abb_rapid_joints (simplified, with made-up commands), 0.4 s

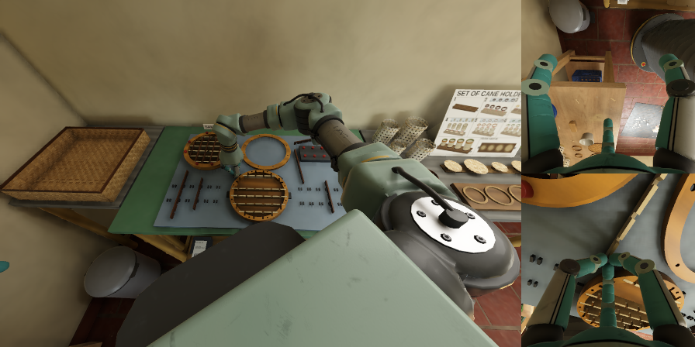R joints 79 29 -102 80 -121 84 -29, 551 -175 38, 0 0 -100, -53 -85 0, 4, tips 0 -10 147, 9 5 146, -9 5 147. L joints 114 78 -95 120 -123 129 -93, 359 402 316, 0 0 -100, 0 -100 0, 142, tips 0 82 147, 71 -41 147, -71 -41 147. Torso joints 418. Base. Head -30 53. Camera 90 -36 645, 52 -31 -80, -51 -86 0
T_ROB_R: MoveAbsJ [78.7,28.9,-102.2,79.7,-121.3,83.9,-29.3], v10, fine, tool0;
T_ROB_R: g_MoveTo 4.2;
T_ROB_R: Set_thumb [0.0,-10.1,146.7];
T_ROB_R: Set_index [8.6,5.2,146.5];
T_ROB_R: Set_middle [-8.8,5.1,146.8];
T_ROB_L: MoveAbsJ [114.4,77.5,-95.5,120.1,-122.7,129.4,-92.7], v10, fine, tool0;
T_ROB_L: g_MoveTo 142.1;
T_ROB_L: Set_thumb [0.0,82.0,146.6];
T_ROB_L: Set_index [71.1,-41.1,146.5];
T_ROB_L: Set_middle [-71.1,-41.1,146.5];
Set_torso [417.7];
Set_base [0.0,0.0,0.0];
Set_head [-30.4,52.6];

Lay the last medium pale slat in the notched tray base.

T_ROB_R: MoveAbsJ [80.5,29.5,-102.1,80.8,-120.6,85.5,-29.8], v40, fine, tool0;
T_ROB_R: g_MoveTo 14.0;
T_ROB_R: Set_thumb [0.0,-17.9,146.2];
T_ROB_R: Set_index [15.7,9.5,146.4];
T_ROB_R: Set_middle [-15.9,8.8,146.6];
Set_base [0.1,0.0,0.0];
